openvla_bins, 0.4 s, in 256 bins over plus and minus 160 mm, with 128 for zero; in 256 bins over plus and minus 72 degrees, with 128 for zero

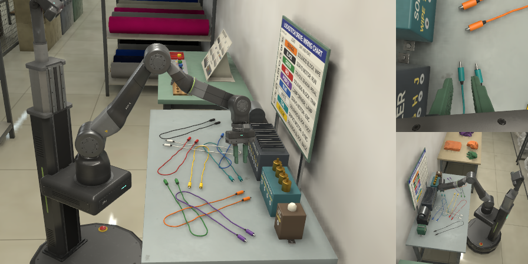R 172 113 1706, 3 99 16, -96 7 -26, 26. Base. Camera 921, 5 -90 -43

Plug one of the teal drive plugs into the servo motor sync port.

127 142 135 128 128 128 60 128 128 128
